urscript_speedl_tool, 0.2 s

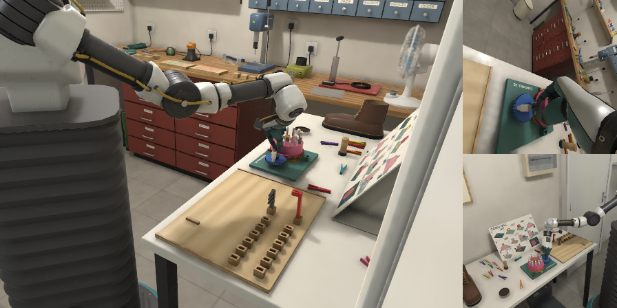R 174 451 976, 30 94 15, -47 0 88, 3, tips 15 35 124, 16 61 125, 7 45 63, -10 42 56, -22 41 51. Base. Camera 535, 2 45 90, 100 -5 0

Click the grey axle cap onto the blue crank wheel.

speedl(in_tool([0.008, -0.006, 0.014, -0.04, -0.02, 0.01]), a=5)
rq_move(255)
set_thumb([0.000, 0.000, 0.000])
set_index([0.000, 0.000, 0.000])
set_middle([0.000, 0.000, 0.000])
set_ring([0.000, 0.000, 0.000])
set_little([0.000, 0.000, 0.000])
set_base([0.000, 0.000, 0.00])
